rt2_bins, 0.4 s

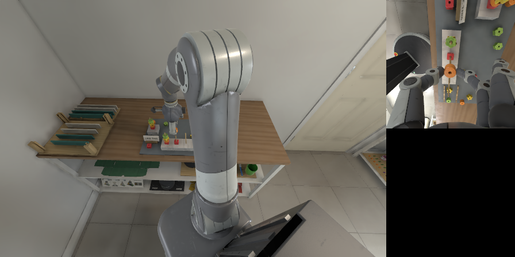R 503 -89 182, 0 0 -100, 82 -57 0, 24, tips 0 -26 175, 30 105 172, 0 21 177, -30 102 174. Base. Head -33 49. Camera 6 114 788, 55 -36 -75, -55 -84 0

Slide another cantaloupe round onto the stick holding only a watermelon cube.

0 129 129 105 128 128 128 239 128 128 128 128 128 128 128 128 128 128 128 128 128 128 128 128 128
